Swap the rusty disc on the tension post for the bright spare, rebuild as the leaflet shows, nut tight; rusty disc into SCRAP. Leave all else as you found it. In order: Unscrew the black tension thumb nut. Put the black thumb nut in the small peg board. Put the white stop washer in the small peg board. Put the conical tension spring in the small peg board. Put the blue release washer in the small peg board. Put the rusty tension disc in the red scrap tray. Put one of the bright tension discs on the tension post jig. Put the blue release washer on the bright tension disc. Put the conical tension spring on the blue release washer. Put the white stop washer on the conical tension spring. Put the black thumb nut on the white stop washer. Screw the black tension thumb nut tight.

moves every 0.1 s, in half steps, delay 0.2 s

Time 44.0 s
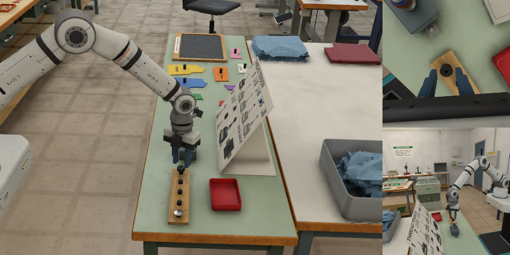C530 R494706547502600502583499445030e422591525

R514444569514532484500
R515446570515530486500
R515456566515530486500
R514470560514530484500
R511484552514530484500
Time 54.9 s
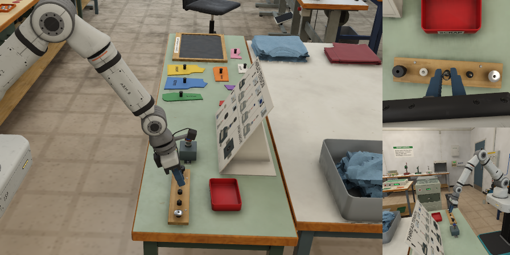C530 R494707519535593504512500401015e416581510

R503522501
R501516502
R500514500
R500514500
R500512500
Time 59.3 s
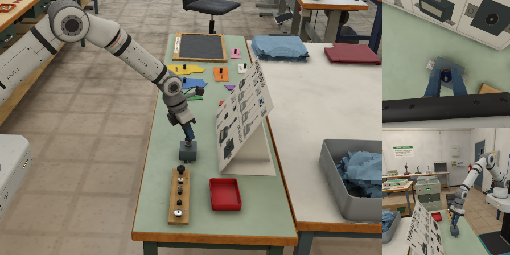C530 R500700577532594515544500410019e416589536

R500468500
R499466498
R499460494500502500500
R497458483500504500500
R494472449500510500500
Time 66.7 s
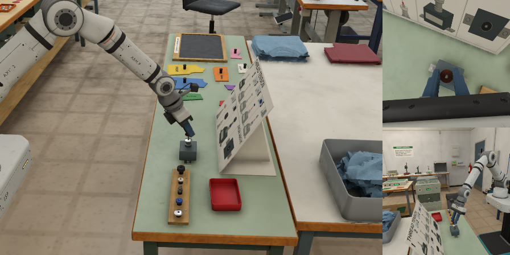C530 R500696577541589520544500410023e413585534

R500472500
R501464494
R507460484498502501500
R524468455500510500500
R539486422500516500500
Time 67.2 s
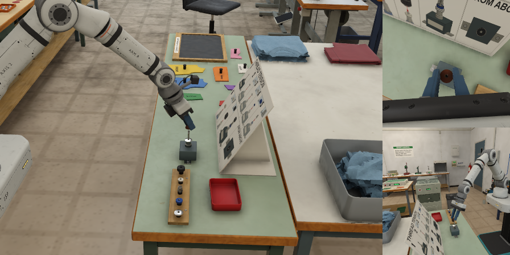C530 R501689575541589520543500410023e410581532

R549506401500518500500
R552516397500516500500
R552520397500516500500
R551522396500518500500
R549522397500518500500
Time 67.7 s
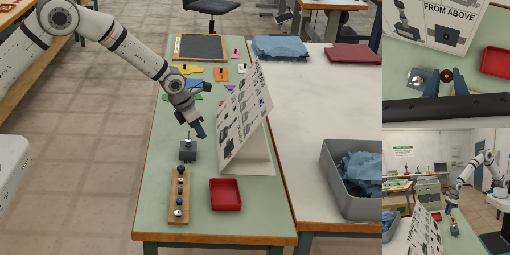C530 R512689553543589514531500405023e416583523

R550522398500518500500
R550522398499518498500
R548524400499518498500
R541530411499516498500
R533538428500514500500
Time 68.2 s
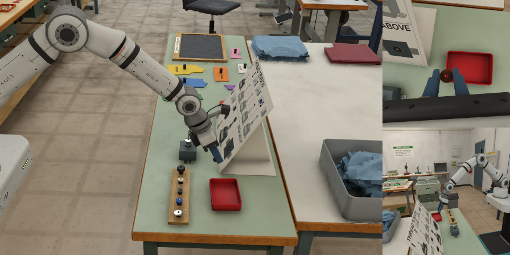C530 R525695528545589507515500401023e424590512

R520544460
R508542486
R502524499
hold
hold
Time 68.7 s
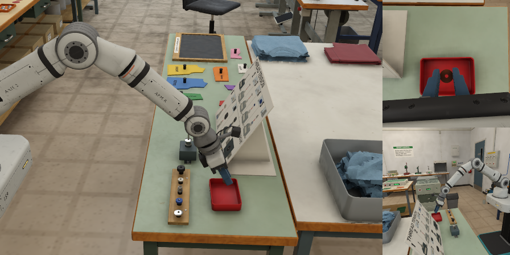C530 R530704518545589505509500400023e430597509

R498500501
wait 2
R497518499
R497538499
R497556499
R498556501
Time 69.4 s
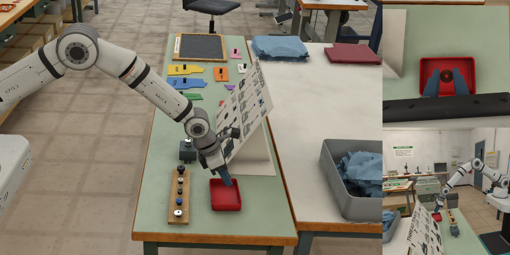C530 R529708518545589505509500400023e431599509

R498546501
R498530501500500500513
R500514500
hold
hold
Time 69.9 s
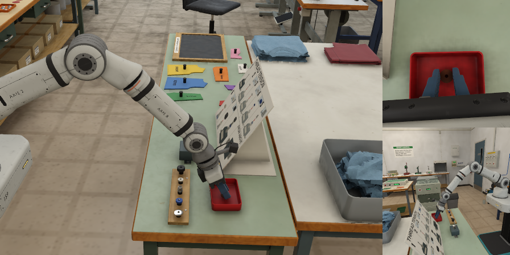C530 R529718518545589504509500400035e434605509

hold
hold
R500476500
R497452499
R491428494500504500500
R479428485499508503500
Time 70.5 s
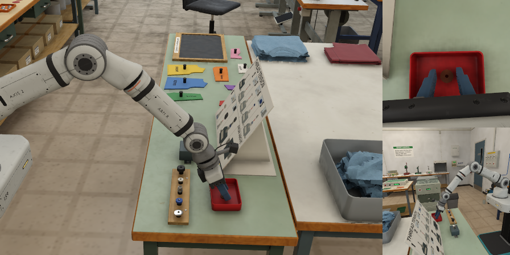C530 R529712518545589504509500400036e432602509

R454450463500516504500
R422480442500526507500
R405500430501532509500
R402504429501532509500
R401506427501532509500
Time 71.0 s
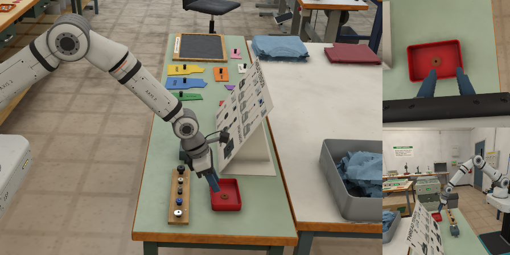C530 R515704508542591498493501400036e423588505

R403510431501532509500
R421520445501526509500
R447534464500518507500
R475544483
R491542494499504503500
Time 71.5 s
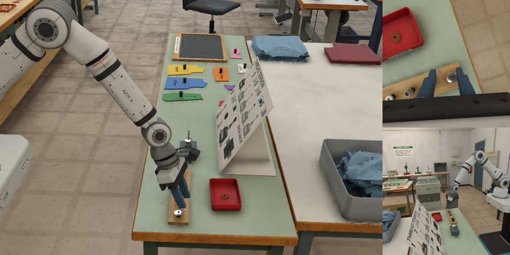C530 R495708493534593490470500405036e418581500

R499526498
R500510500
hold
hold
hold
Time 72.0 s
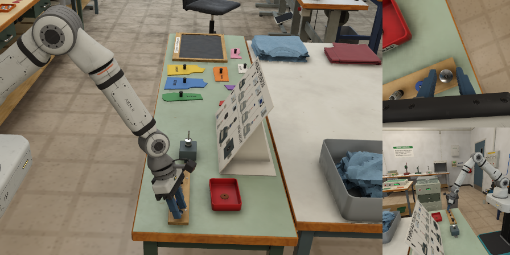C530 R494714492533594489468500405036e420584500

R500500500500500500484
hold
hold
hold
hold
hold
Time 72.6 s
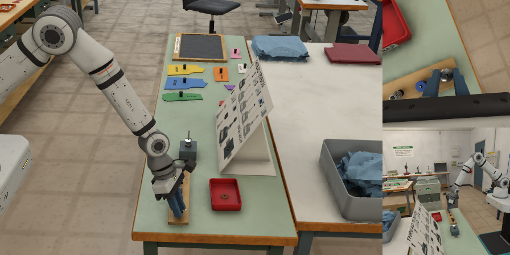C530 R494714492533594489468500405024e420584500

R500496500
R500488500
R500482500
R500480500
R501476502
R500464504500498500500
R502454529500492500500
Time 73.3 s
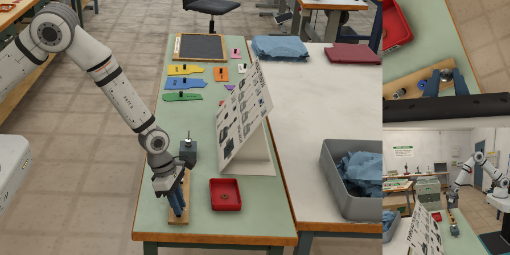C530 R494711492533594489468500405023e418582500

R504456568500482500500
R508464601500474500500
R511472613500470500500
R511474616500470500500
R511474616500470500500
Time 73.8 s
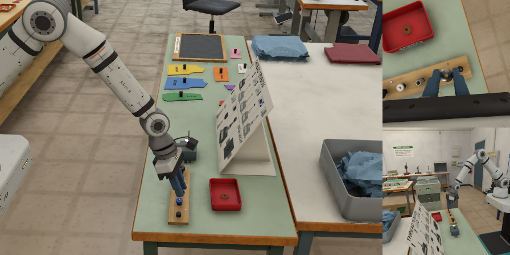C530 R495701507534594493481500402023e413577507

R509474617502470499500
R508476615502470499500
R508476615503468501500
R511476616501468502500
R511476616500470500500
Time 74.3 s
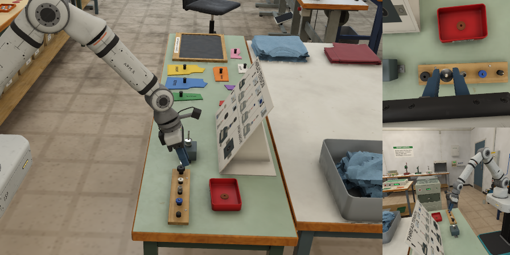C530 R497695536535594502507499400023e411577519

R508476615500474500500
R507480613502472499500
R508484608502470499500
R507496592500474500500
R503508566500480500500
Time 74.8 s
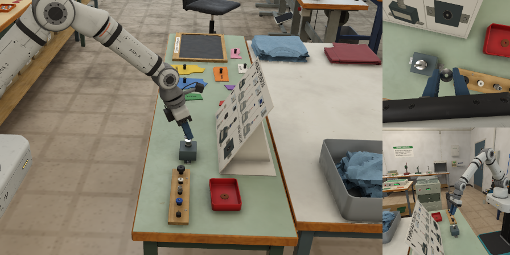C530 R499689567533594512535500406023e411581530

R503512538
R501506516502496499500
R500500504
hold
hold
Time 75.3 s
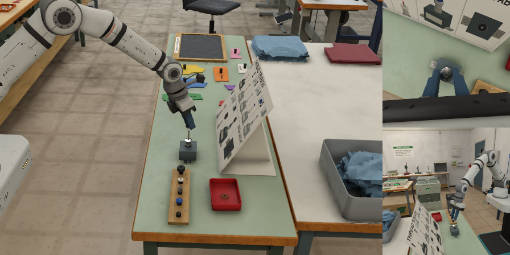C530 R500690577532594515544500410023e413584534

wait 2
R499508498
R499518498
R499522498
R499518498
R497522499
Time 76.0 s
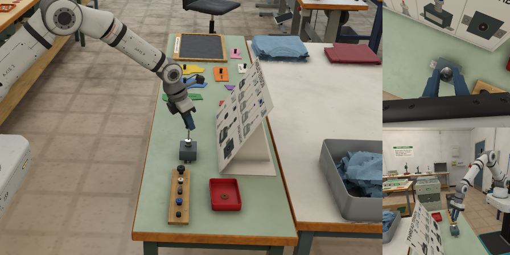C530 R500693577532594515543500410023e414586535

R497532499
R500542500
R500536500
R500526500
R500518500500498500512
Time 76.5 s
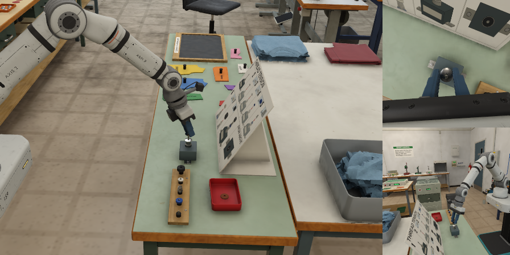C530 R500700577532594515543500410024e416589536

R500508500
hold
hold
hold
hold
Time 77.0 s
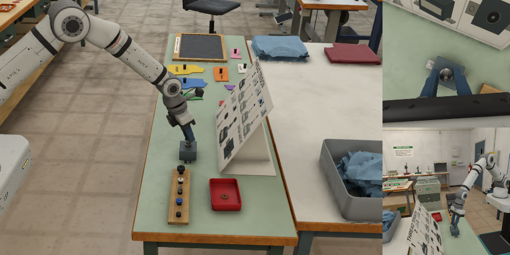C530 R500703576532594515544500410036e417590536

R500500500
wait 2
R500480500
R499458498500502500497
R498434489
R498432473500504500500
R495456439500512500500
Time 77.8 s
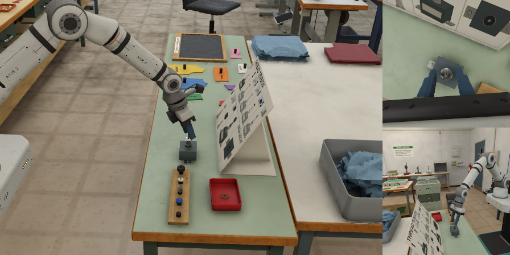C530 R500696576532594515543500410034e415587535

R493488408500518500500
R491512390500518500500
R491520390500518500500
R489526391500518500500
R490528393498518501500
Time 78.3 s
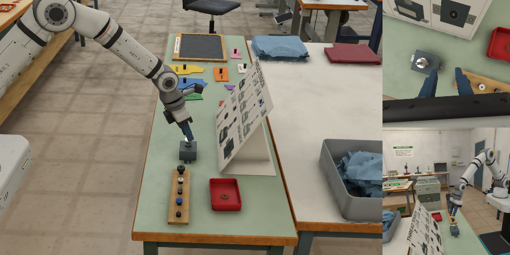C530 R498693555534593511532500405033e412579524

R491528390498518501500
R491528390500518500500
R491528390500518500500
R489528391500518500500
R490528396498518501500
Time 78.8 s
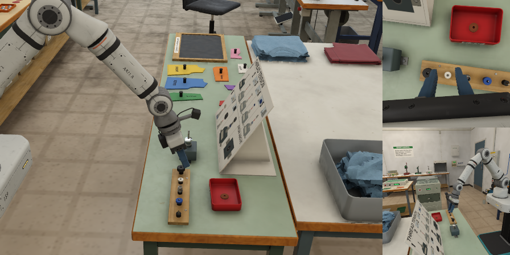C530 R496700525535594505515500401033e413578513

R490530400500518500500
R494536426500514500500
R495544454500508500500
R498544482
R497538495
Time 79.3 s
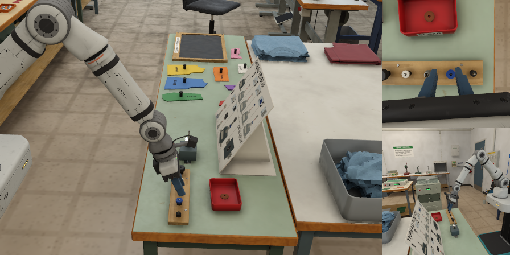C530 R494708507535594502504500400033e417581503

R500522500
hold
hold
hold
hold
R500500500500500500483
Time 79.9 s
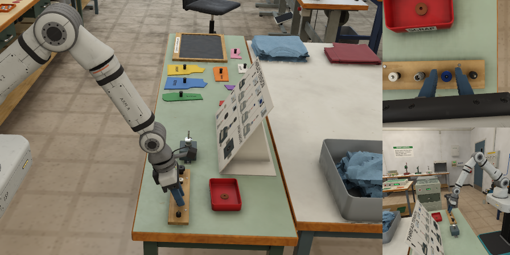C530 R494714506535594501504500400033e420584503

hold
hold
hold
hold
hold
R499498498
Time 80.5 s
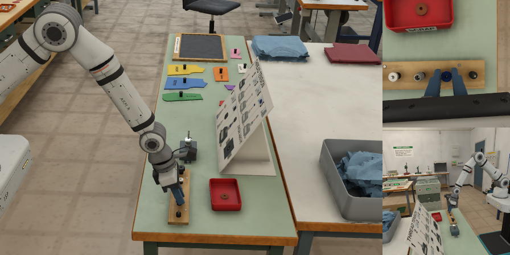C530 R494714506535594501504500400019e420584503

R500492500
R500486500
R500482500
R498480501
R499470503
R501458513
R505452546500492500500
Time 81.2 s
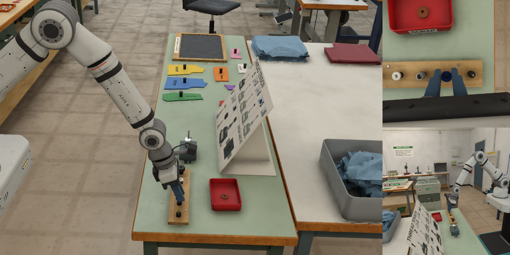C530 R494710506535594501504500400019e417581503

R507456580498486501500
R510464604498482501500
R510470611500482500500
R510470611502480499500
R510470611502480499500
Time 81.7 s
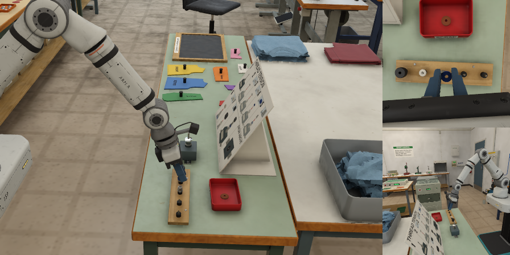C530 R495700522535594504513499401019e413578512

R510470611500480500500
R511472613500482500500
R510472611501482502500
R508474612503482501500
R509478610502482499500
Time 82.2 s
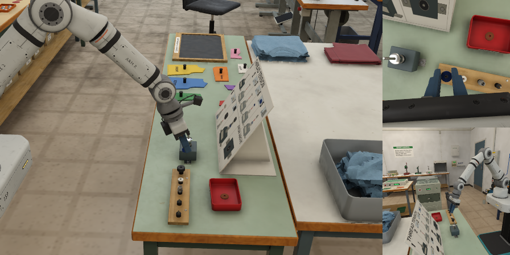C530 R498692551534594509529499404019e411579524

R509486605500482500500
R506500581500484500500
R505512553502490499500
R503512524
R501504509500498500500
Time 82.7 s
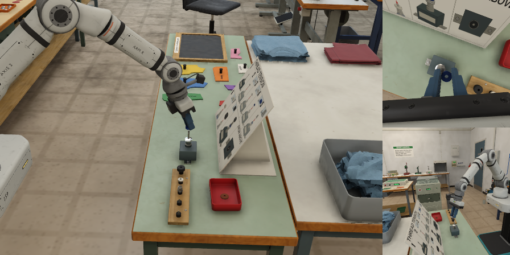C530 R500689575532594514543500410019e413584534

hold
hold
hold
R499508498
R499514498
R499518498
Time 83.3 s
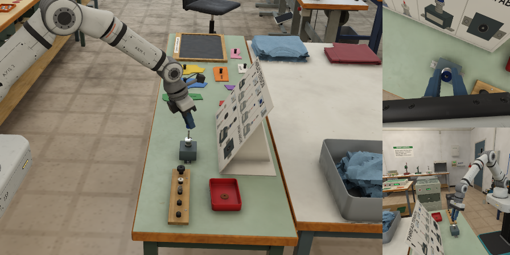C530 R500690577532594515544500410019e413585534

R500516500
R500520500
R500526500
R500532500
R500532500
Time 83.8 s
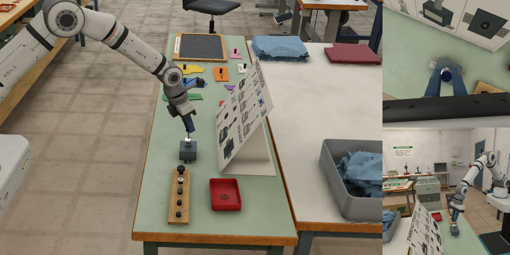C530 R500695577531594515544500410019e415587535

R500526500
R499516498500500500514
R499508498
hold
hold
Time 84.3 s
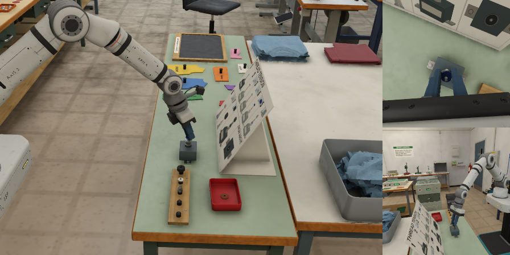C530 R500701577531594515544500410019e417590536

hold
hold
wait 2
R498476501
R500452496500500500497
R497438476502504499500
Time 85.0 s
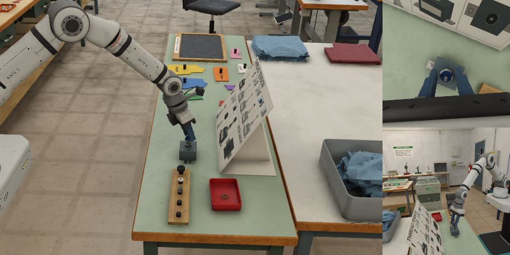C530 R500701577531594515544500410033e416589536

R495446447500510500500
R492474415500516500500
R489504391500518500500
R487528381500520500500
R487534381500518500500
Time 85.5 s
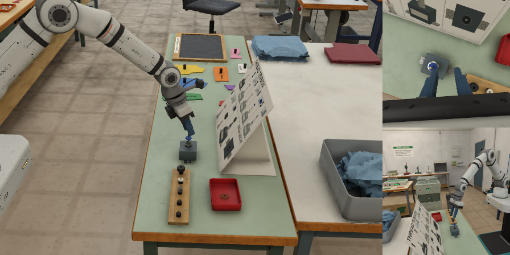C530 R499692561533594512535500406030e412581527

R487536384500518500500
R487536384500518500500
R488538385500520500500
R488540390499518498500
R489546413497514499500
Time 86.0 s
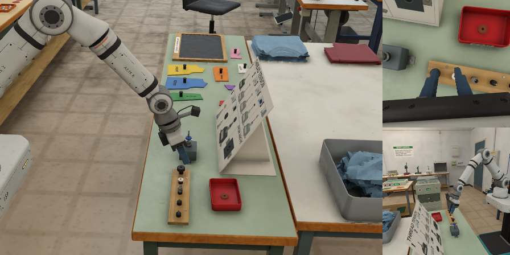C530 R496701532535593508520501402030e414579515

R492548441498510501500
R498548473500506500500
R499544491
R499526498
R500510500
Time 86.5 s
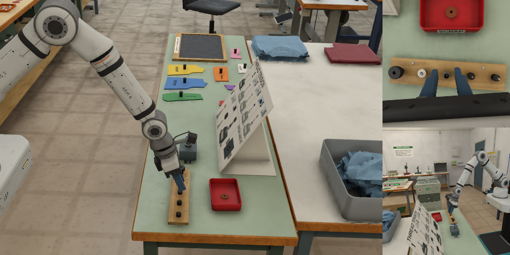C530 R494712519536593504512500401030e419584510

R500500500
hold
hold
R500498500500500500482
hold
hold
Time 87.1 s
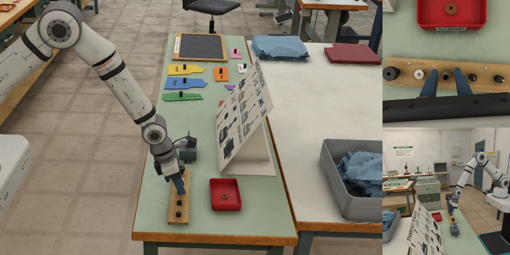C530 R494714519536593504512500401029e420584510

hold
hold
hold
R500496500
R500490500
R500484500
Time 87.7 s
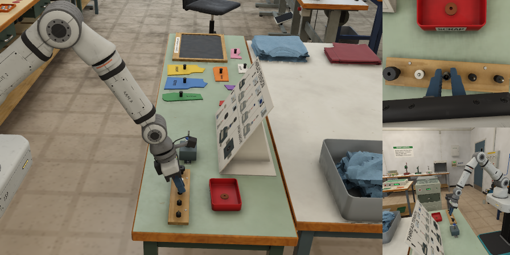C530 R494713519536593504512500401015e420584510

R498482501
R498476501
R500464504
R504452526500496500500
R507450561500490500500
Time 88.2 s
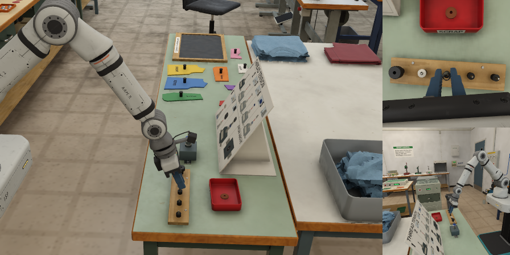C530 R494707519536593504512500401015e417581510

R507456592498484501500
R511460606500482500500
R511462609500482500500
R511462609500482500500
R511464609500482500500
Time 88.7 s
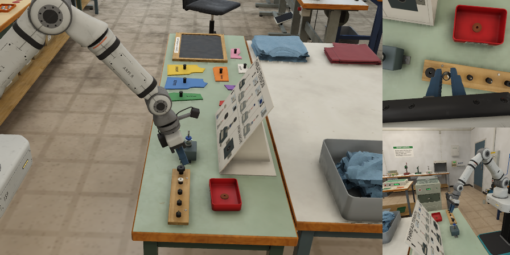C530 R496697540535593508524499403015e412578519

R511466609503484501500
R512472608503484501500
R512478608500482500500
R510492592500482500500
R505506565502488499500
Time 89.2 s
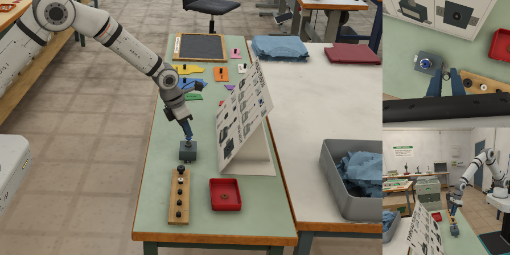C530 R500689570533594514540499408015e411581530

R503510536502494499500
R500506514
R500500504500498500500
hold
hold
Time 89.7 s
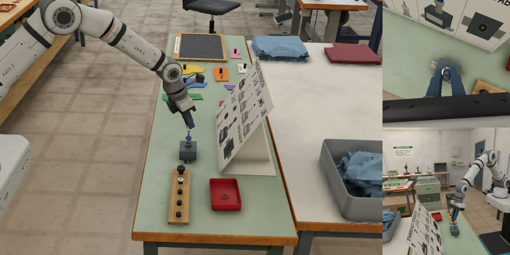C530 R500690577532593515544500410015e413584534

R500510500
R500518500
R500522500
R500520500
R499526498
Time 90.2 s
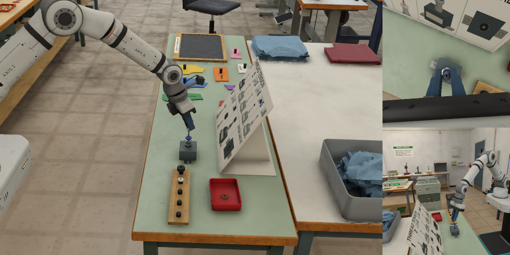C530 R500693577532593516544500410015e414586534

R500532500
R500530500
R500522500500500500515
hold
hold
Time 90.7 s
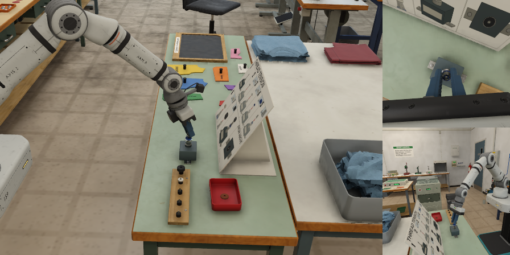C530 R500700577532594516544500410015e416589536

hold
hold
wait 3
R500482500
R498462497
R496446479500504500500
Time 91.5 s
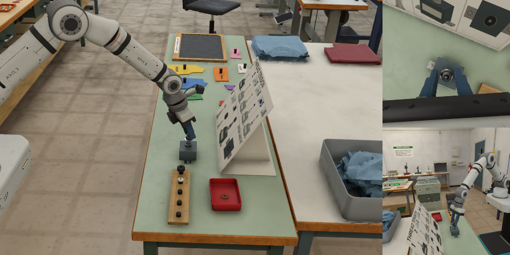C530 R500699577532594515544500410030e416589535

R493450455500508500500
R491474428500512500500
R488504409500516500500
R487530400500516500500
R487540400499516498500
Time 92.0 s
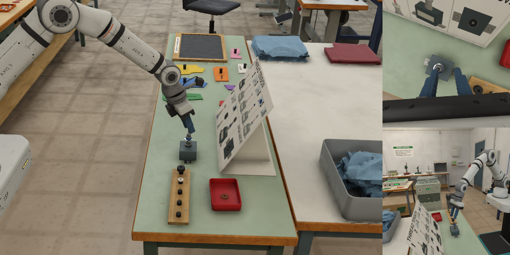C530 R499691566533593514538500408030e412581528

R486544401499514498500
R485542403500514500500
R488544409500514500500
R490546419500514500500
R492550446
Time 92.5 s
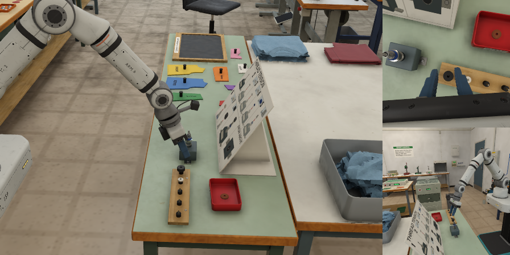C530 R495701542535593510526500403030e414580519

R495550473500504500500
R497546492
R499538498
R500520500
R500508500
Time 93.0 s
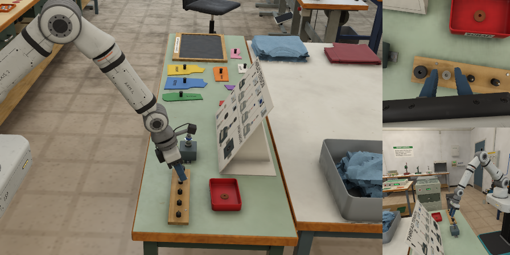C530 R494713532536593508521500402030e420585516

hold
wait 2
R498498501
R497498499500502500483
R497498499
hold
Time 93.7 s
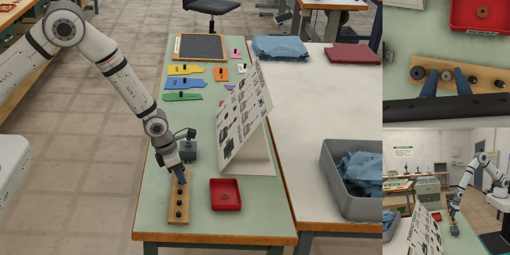C530 R494714532536593507520500402030e420586516

hold
hold
hold
R500498500500498500496
R500492500
R500486500
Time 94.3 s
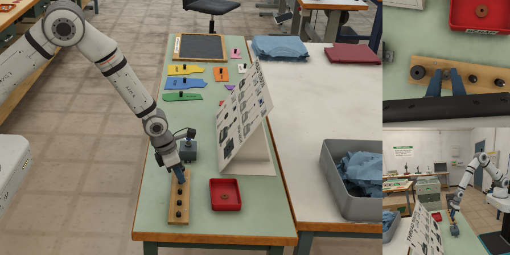C530 R494714532536593507520500402016e420586516

R500484500
R500482500
R500470504
R500456512
R505446539500494500500
